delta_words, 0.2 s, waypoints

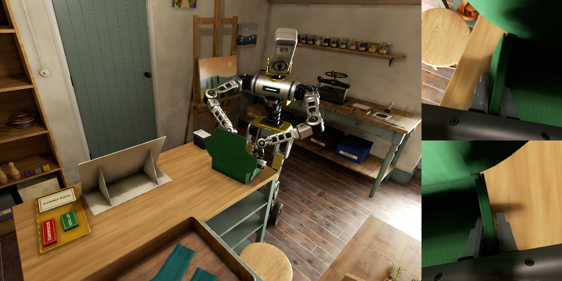R 66 820 1216, -39 86 -33, -78 -11 62, 16. L 247 821 1071, -30 88 -37, -77 0 63, 9. Base. Camera 845, 2 48 88, 100 -4 0

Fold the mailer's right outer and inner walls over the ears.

R left 1 down 22 away 2 tipaway 2 cw 2 tipleft 3 open 10 L left 2 down 1 away 1 tipnear 1 cw 1 tipleft 2 close 3 B500500500
